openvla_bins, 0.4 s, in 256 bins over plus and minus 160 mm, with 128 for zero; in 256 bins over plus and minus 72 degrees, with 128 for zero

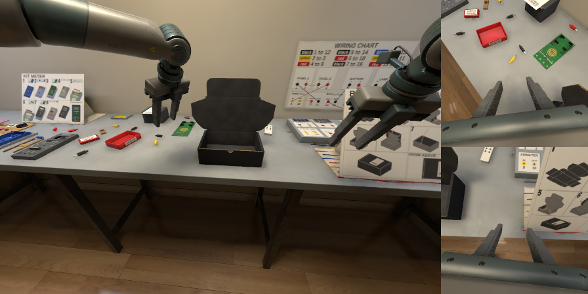R 363 -13 425, 6 56 83, 98 11 -15, 60. L -209 -104 555, -36 56 74, 60 -47 65, 60. Base. Head 0 32. Camera 363, 0 -85 -53

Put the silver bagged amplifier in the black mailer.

166 139 102 115 129 131 120 58 115 164 126 94 73 120 128 128 128 128 128
